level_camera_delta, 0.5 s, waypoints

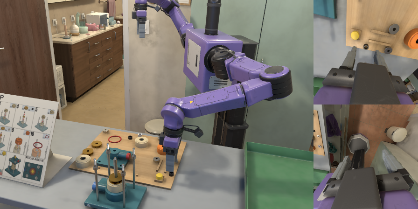R -79 277 1538, 0 100 0, -18 0 98, 94. L 69 612 848, 0 100 0, 24 0 97, 53. Base. Camera 676, 1 41 91, 100 -3 0

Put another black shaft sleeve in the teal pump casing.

R500500500 L501516500500500500476 B500500500
